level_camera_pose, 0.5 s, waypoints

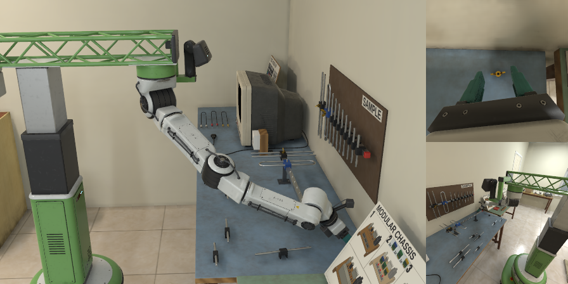R 456 925 1420, 61 78 16, 25 0 -97, 56. Base. Camera 978, -1 36 93, 100 2 0
R614731605561578516525500403056 B500500500

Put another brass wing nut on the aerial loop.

R617740606561578515524500403056
